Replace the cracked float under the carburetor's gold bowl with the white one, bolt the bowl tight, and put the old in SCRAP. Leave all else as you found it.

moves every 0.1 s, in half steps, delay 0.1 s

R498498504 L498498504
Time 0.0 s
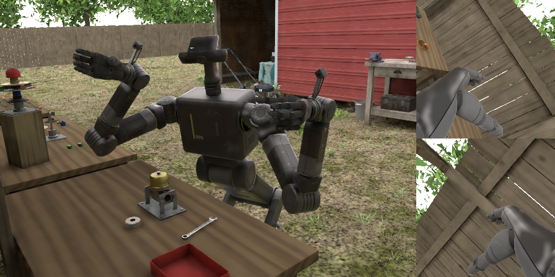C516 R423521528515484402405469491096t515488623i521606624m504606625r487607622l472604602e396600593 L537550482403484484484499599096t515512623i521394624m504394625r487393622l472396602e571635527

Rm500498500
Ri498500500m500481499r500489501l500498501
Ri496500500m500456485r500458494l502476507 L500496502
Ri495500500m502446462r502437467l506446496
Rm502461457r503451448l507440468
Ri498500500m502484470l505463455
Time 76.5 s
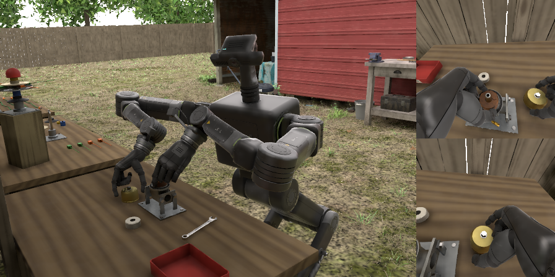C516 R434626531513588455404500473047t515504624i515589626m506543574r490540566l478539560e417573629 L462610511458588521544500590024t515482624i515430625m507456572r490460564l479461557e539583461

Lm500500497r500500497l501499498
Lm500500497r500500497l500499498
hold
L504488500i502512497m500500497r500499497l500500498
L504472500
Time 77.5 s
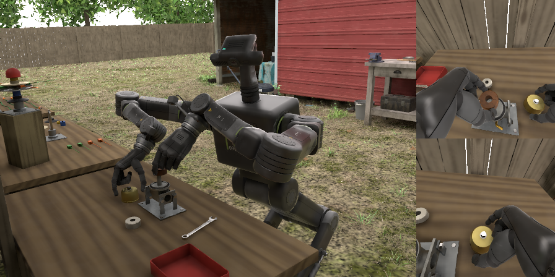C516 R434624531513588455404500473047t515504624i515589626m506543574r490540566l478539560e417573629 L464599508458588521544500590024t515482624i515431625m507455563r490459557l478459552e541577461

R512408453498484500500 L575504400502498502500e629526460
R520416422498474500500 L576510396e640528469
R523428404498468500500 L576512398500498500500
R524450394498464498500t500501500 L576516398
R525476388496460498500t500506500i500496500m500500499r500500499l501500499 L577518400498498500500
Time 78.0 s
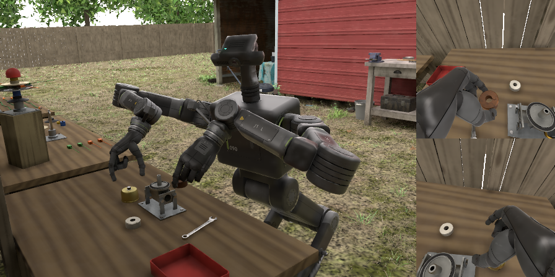C516 R437606516521588457410500457047t515504624i515589626m506543574r490540566l478539560e418564622 L481601485457588521543500590024t515482624i515431625m507455563r490458556l478458551e570582453

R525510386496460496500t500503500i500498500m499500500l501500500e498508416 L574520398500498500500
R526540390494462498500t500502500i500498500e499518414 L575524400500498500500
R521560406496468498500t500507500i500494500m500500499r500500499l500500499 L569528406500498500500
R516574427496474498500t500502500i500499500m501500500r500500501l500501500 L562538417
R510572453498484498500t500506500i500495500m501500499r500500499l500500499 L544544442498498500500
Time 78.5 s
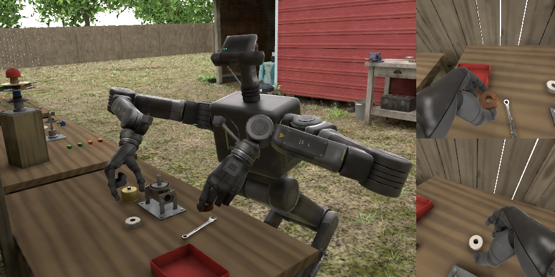C516 R443610493534586462425500434040t515509624i515585626m506543574r490540566l479539559e418565602 L497606463457588520542500591024t515482624i515431625m507455563r490458556l478458551e602587457

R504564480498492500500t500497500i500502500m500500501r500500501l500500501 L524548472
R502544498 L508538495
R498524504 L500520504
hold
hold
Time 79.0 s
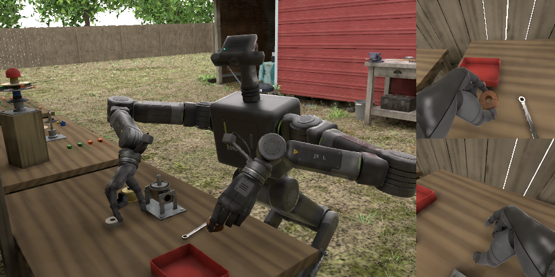C516 R444623486537586464430500428040t515509624i515585626m506543574r490540566l479539560e417573596 L503616455457588519541501591024t515482624i515431625m507455563r490458556l478458551e612589461

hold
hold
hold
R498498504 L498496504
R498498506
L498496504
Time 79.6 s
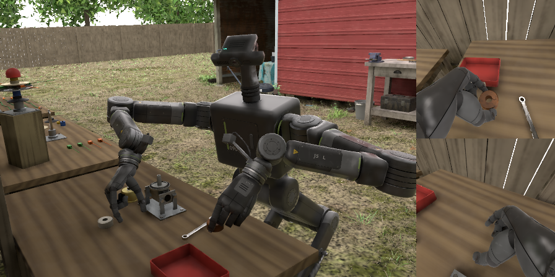C516 R444623486537586464430500428041t515508624i515585626m506543574r490540566l479539560e417573596 L503616455457588519541500591024t515482624i515431625m507455563r490458556l478458551e611589460

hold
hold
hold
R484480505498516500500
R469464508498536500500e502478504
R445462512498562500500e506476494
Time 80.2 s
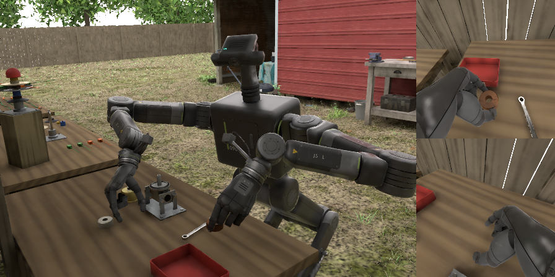C516 R444623487537586464430500429041t515508624i515585626m506543574r490540566l479539560e417573596 L502616455457588519541500591024t515482624i515431625m507455563r490458556l478458551e611589460

R433476513500578498500e508480477
R431492513498580498500e510492467
R439502511498572500500e511494461
R458518507498548500500
R480532506500526500500
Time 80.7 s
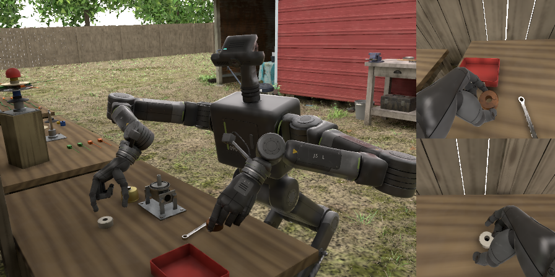C516 R430618488514585449404500474041t515508624i515585626m506543574r490540566l479539560e419569592 L502616455457588519541500591024t515482624i515431625m507455563r490458556l478458551e611589460

R494528504
hold
R500500502
hold
hold
R498510502
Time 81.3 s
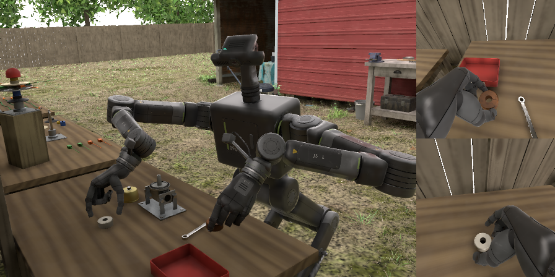C516 R425623489505585447400500490041t515508624i515585626m506543574r490540566l479539560e419571589 L502616455457588519541500591024t515482624i515431625m507455563r490458556l478458551e611589460

R498524502
R498532502
R500530502
R500518504
hold
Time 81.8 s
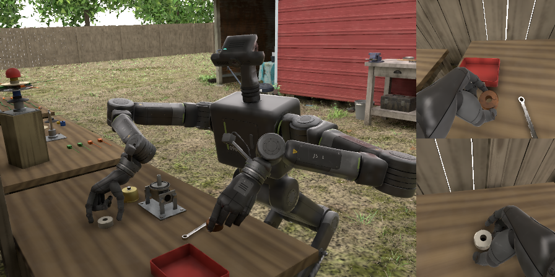C516 R425627489505585447400500490041t515508624i515585626m506543574r490540566l479539560e419574589 L502616455457588519541500591024t515482624i515431625m507455563r490458556l478458551e611589460

hold
R500498502t500503500i500498500
Rt500505500i500496500
Rt500505500i500496500
Rt500504500i500495500
Rt500503500i500495500
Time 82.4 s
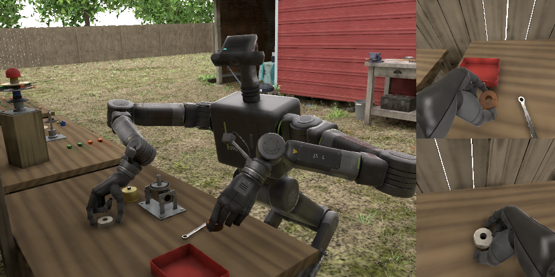C516 R425629489505585447400500490036t515512624i515583626m506543574r490540566l479539560e419575589 L502616455457588519541500591024t515482624i515431625m507455563r490458556l478458551e611589460

Rt500503500i500495500
Rt500503500i499495500
Rt500504500i499495500
Rt500504500i500494500
Rt500504500i500494500
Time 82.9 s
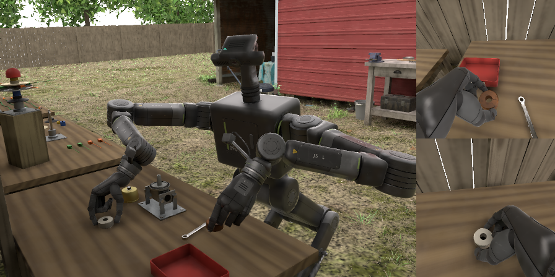C516 R425629489505585447400500490027t515517624i515574626m506543574r490540566l479539560e419575589 L502616455457588519541500591024t515482624i515431625m507455563r490458556l478458551e611589460

Rt500501500i500497500
Rt501505499i501494498m500500499r500500499l500500499
Rt501510498i501490497m500500497r500500497l501500497
Rt501512498i501489497
Rm500500497r500500497l501501497
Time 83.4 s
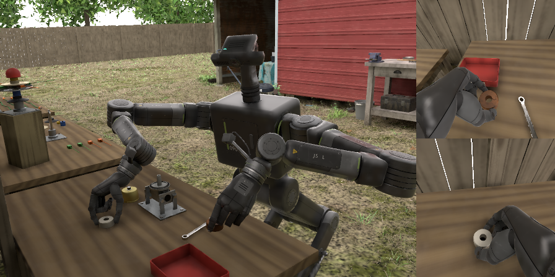C516 R425629489505585447400500490024t515518624i515571625m506543573r490540565l479539559e419575589 L502616455457588519541500591024t515482624i515431625m507455563r490458556l478458551e611589460

Rt501512498m500500497r500500497l501500497
Ri502489498m500500497r500500497l500500498
Rm500500497r500500497l500500498
hold
Rm500500497r500501497l500501498
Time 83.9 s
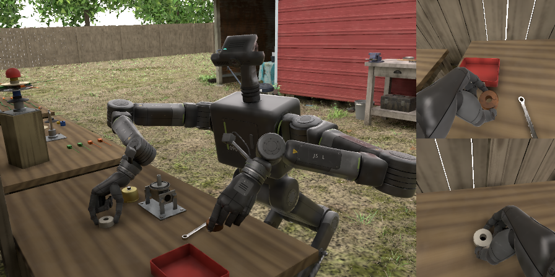C516 R425629489505585447400500490023t515519624i515571625m506543567r490540560l479540554e419575589 L502616455457588519541500591024t515482624i515431625m507455563r490458556l478458551e611589460

R500478502
R500446504m500500497l500501498e504468504
R515416513500498502500i501489498m500501498r499501498e505450512
R538404527500494502500e504446522
R564408543500490500500e504452526
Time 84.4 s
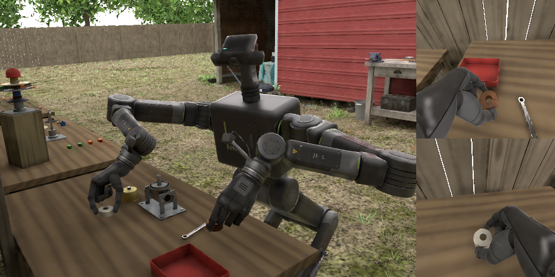C516 R427619490505585447401499489023t515519624i515571625m506544564r490541557l478541552e419570590 L502616455457588519541500591024t515482624i515431625m507455563r490458556l478458551e611589460

R578416554500488500500m500501499r500502499l500501499e502456532
R587424563500488500500e504456530
R593432565500486500500e510454525
R595446565502486498500e510460519
R593466563502486498500e509468513
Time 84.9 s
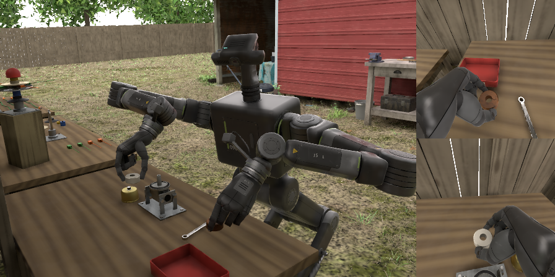C516 R446601503510585448402499480024t515519624i515571625m506545563r490543556l478542551e420559597 L502616455457588519541500591024t515482624i515431625m507455563r490458556l478458551e611589460

R578486552500488500500e506478506 L498496502
R555508540500492500500
R530516524
R513512511
hold
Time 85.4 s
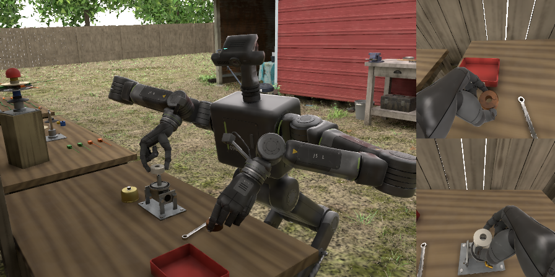C516 R460600512514585449404499473024t515519624i515571625m506545563r490543556l478542550e422555598 L502616455457588519541500591024t515482624i515431625m507455563r490458556l478458551e611589460

hold
hold
R500508504
R500518504
R500528504
R500532504
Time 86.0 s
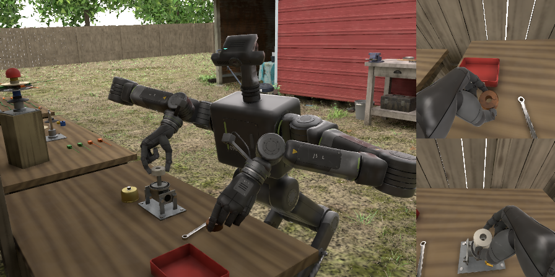C516 R461602512514585449404500473024t515519624i515571625m506545563r490543556l478542550e421556597 L502616455457588519541500591024t515482624i515431625m507455563r490458556l478458551e611589460

R500536504
R500538502
R500526502
hold
hold
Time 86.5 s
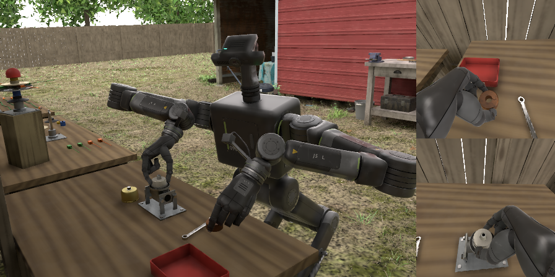C516 R461610512514585449404500473024t515519624i515571625m506545563r490543556l478542550e420560595 L502616455457588519541500591024t515482624i515431625m507455563r490458556l478458551e611589460

hold
Rt501506499i501494499
Rt499500500i500499500
Rt500499500i500501500
Rt500499500i500502500
Rt500498500i500502500
Rt500497500i500502500
Rt500496500i500504500m500500501
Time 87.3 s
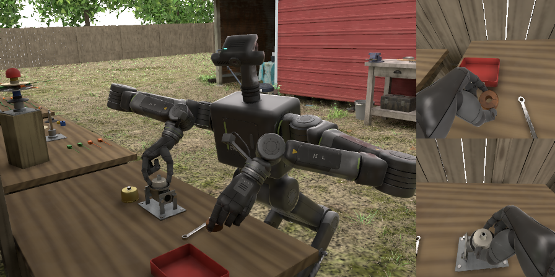C516 R461610512514585449404500473028t515517624i515574625m506545563r490543556l478542550e420561595 L502616455457588519541500591024t515482624i515431625m507455563r490458556l478458551e611589460

Rt500498500i500504500m500499505r500499502l500499501
Rm500499506r500498506l501498505
Rm500500506r500499505l501497505
R500484502t500497500i500504500m500500506r500497504l501499505
R500456502m500499505r500498504l500500504e503474514
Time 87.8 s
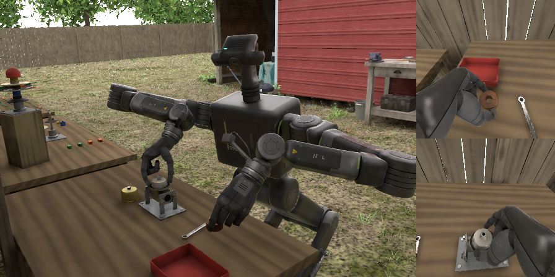C516 R461610512514585449404500473032t515514624i515578625m506544570r490541561l479539555e420561595 L502616455457588519541500591024t515482624i515431625m507455563r490458556l478458551e611589460

R485440513e503468538
R460442531502498500500l500500502 Le500496500
R433466547504498500500t500495500i500505500m500500501r500501501
R414488559506500502500t500493500i500508500r500501501 L498494504500500500500
R409518563506500502500r500501501
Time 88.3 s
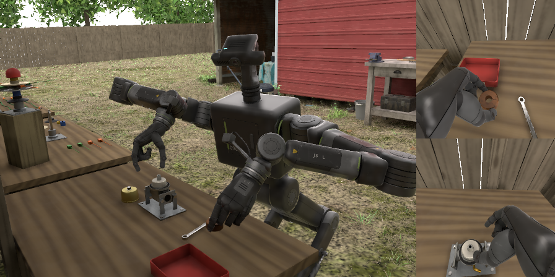C516 R452600518514586451404500472040t515509624i515585626m506543574r490540565l478539559e420557607 L502616455457588519541501591024t515482624i515431625m507455563r490458556l478458551e611589460

R411540563506500502500
R424558552504500502500r500500501
R447568540504500502500t500499500
R470568524e501532536
R487556511e499520516 L502498500
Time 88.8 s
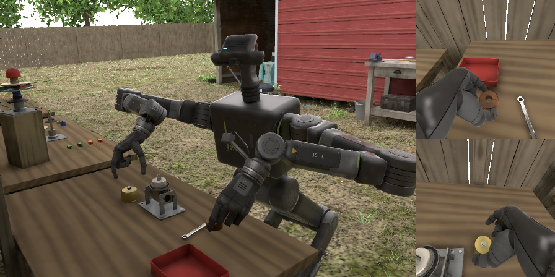C516 R435612530513588455404500472047t515504624i515589625m506543574r490540566l478539559e418569629 L502616456457588519541500591024t515482624i515431625m507455563r490458556l478458551e611589460

R496538502e498516500
R502518500e498512494
Re498502500
hold
hold
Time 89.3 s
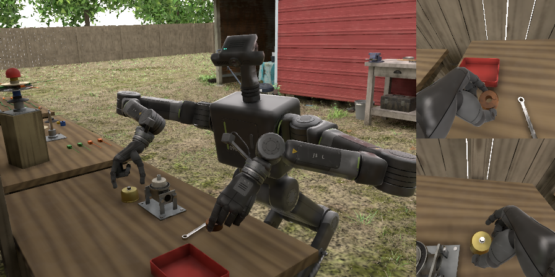C516 R434619531513588455404500472047t515504624i515589625m506543574r490540566l478539559e418573631 L502616455457588519541500591024t515482624i515431625m507455563r490458556l478458551e611589460

R502514502
R502528500500502500500
R502538502
R502534502
R502522502
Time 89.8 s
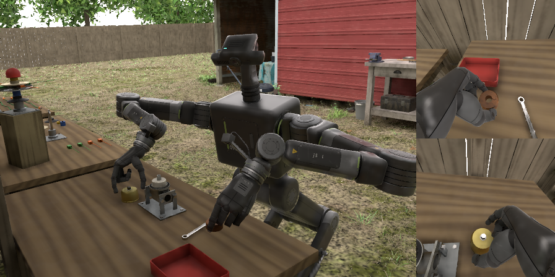C516 R434624531513588455404500473047t515504624i515589625m506543574r490540566l478539559e417574630 L502616455457588519541500591024t515482624i515431625m507455563r490458556l478458551e611589460

hold
hold
R500498502t500504500i500497500
Rt500506500i500495500
Ri500495500
Rt500505500i500495500
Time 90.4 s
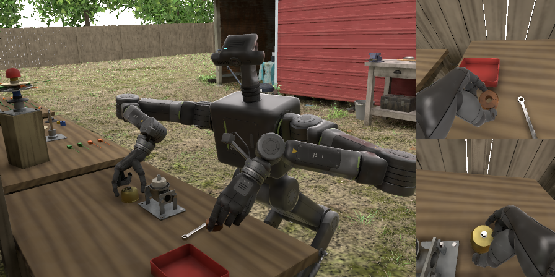C516 R434626531513588455404500473044t515506624i515588625m506543574r490540566l478539559e417576630 L502616455457588519541500591024t515482624i515431625m507455563r490458556l478458551e611589460

Rt500505500i500495500
Ri500495500
Rt500504500i500495500
Rt500501500i500498500
Rt500507500i500493500m500500498r500500499l500500499
Rt501512499i501488499m500500497r500500497l501500497
Rt501514498i501486498m500500497
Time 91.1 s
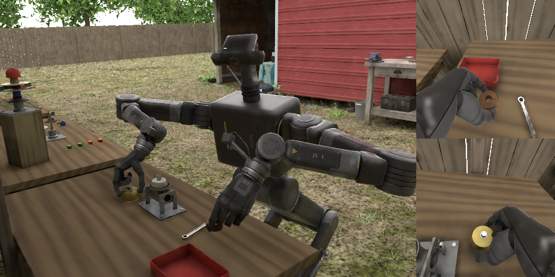C516 R434626531513588455404500473034t515513624i515580626m506543574r490540566l478539559e417576630 L502616455457588519541500591024t515482624i515431625m507455563r490458556l478458551e611589460

Rt501516498i501485498m500500497r500500497l501501497
Ri501485498m500500497r500500497
Rm500500497r500500497l500500498
Rm500500497r500500497l500500498
hold
R502480502m500500497r500501497l500501498
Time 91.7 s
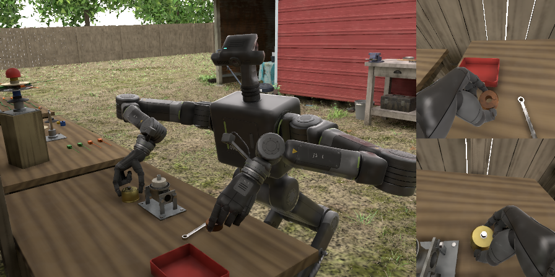C516 R434626531513588455404500473032t515514624i515579625m506543568r490540560l479540554e417576630 L502616455457588519541500591024t515482624i515431625m507455563r490458556l478458551e611589460

R502446502
R506412498e506454500
R517396491i502485498m500501498r499501499l500501499
R538394477
R563402461
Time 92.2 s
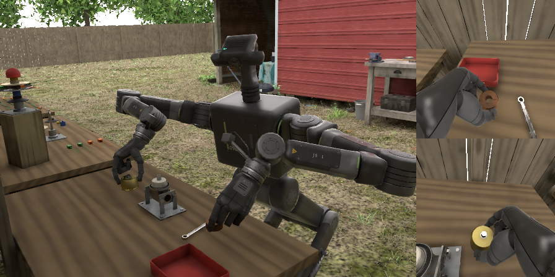C516 R435613530513588455404500473032t515514624i515579626m506544564r490541557l478541552e418569629 L502616456457588519541500591024t515482624i515431625m507455563r490458556l478458551e611589460

R582420448m500501499r500501499l500500499
R596442440e519428382
R594464441
R582482450
R560504465
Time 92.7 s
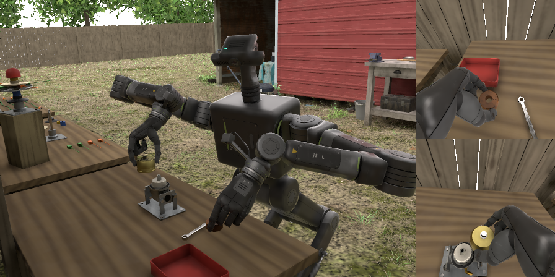C516 R453596518513588455404500473033t515514624i515579626m506545563r490542556l478542551e421554607 L502616455457588519541500591024t515482624i515431625m507455563r490458556l478458551e611589460

R533524481
R514538495
R502540502
R500532504e499510492
R500518502e500504496
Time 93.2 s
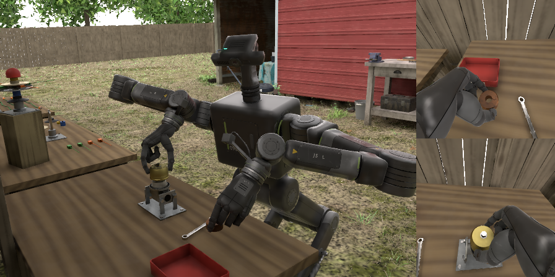C516 R461602513513588455404500473033t515514624i515579626m506545563r490542556l478542551e423554595 L502616455457588519541500591024t515482624i515431625m507455563r490458556l478458551e611589460

hold
hold
hold
R498500506 Li501511498r500499500
hold
R498500506
